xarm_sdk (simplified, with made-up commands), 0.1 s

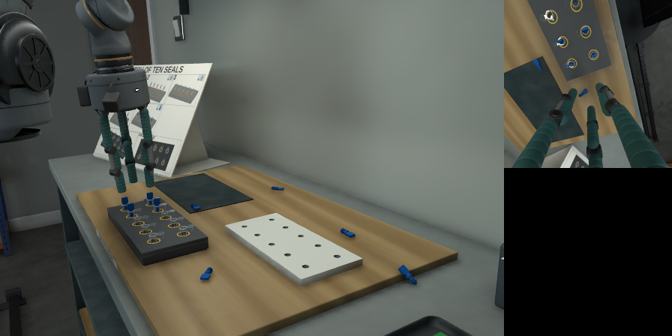R 408 204 63, 6 3 -100, -93 -37 -6, 44. Base. Camera 223 -592 278, 47 85 -25, 87 -49 -4
arm.set_servo_cartesian([408.4, 204.1, 63.5, -176.3, 0.1, -68.4])
arm.set_gripper_position(289)
base.move(0.0, 0.0, 0.0)

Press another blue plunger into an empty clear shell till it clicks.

arm.set_servo_cartesian([408.5, 204.2, 48.5, -176.2, 0.1, -67.9])
